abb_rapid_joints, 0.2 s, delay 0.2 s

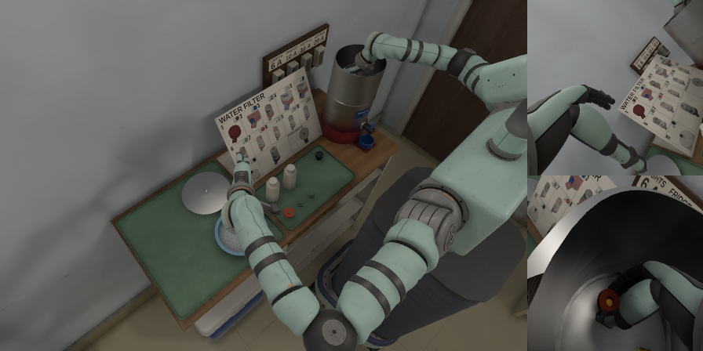R joints 58 53 -45 93 98 -86 58, 526 -174 1027, -28 15 -95, 92 31 -22, 32, tips 13 15 104, 18 60 105, 3 61 105. L joints -25 91 24 111 143 -33 -39, 429 391 1135, 40 -29 -87, -71 50 -49, 81, tips 13 11 103, 18 -89 104, 4 -89 105. Torso joints 324. Base. Camera 31 680 1870, 41 -37 -83, -67 -75 0
T_ROB_R: MoveAbsJ [58.1,53.0,-45.5,93.3,98.2,-86.1,57.6], vmax, fine, tool0;
T_ROB_R: g_MoveTo 32.4;
T_ROB_R: Set_thumb [12.8,15.4,104.4];
T_ROB_R: Set_index [18.1,60.2,105.1];
T_ROB_R: Set_middle [3.2,60.6,105.3];
T_ROB_L: MoveAbsJ [-24.6,90.5,24.0,111.1,142.9,-33.3,-39.0], vmax, fine, tool0;
T_ROB_L: g_MoveTo 80.6;
T_ROB_L: Set_thumb [12.9,11.0,103.0];
T_ROB_L: Set_index [17.5,-89.3,104.0];
T_ROB_L: Set_middle [3.6,-89.2,105.4];
Set_torso [324.1];
Set_base [0.0,0.0,0.0];

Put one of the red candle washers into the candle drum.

T_ROB_R: MoveAbsJ [57.9,53.0,-45.5,93.3,97.9,-85.9,57.5], vmax, fine, tool0;
T_ROB_R: g_MoveTo 17.6;
T_ROB_R: Set_thumb [13.7,24.3,102.8];
T_ROB_R: Set_index [17.9,55.4,104.2];
T_ROB_R: Set_middle [3.4,56.8,104.3];
T_ROB_L: Set_thumb [13.0,11.1,103.0];
T_ROB_L: Set_index [17.6,-89.2,104.0];
T_ROB_L: Set_middle [3.5,-89.1,105.9];
Set_base [0.0,-0.2,0.0];
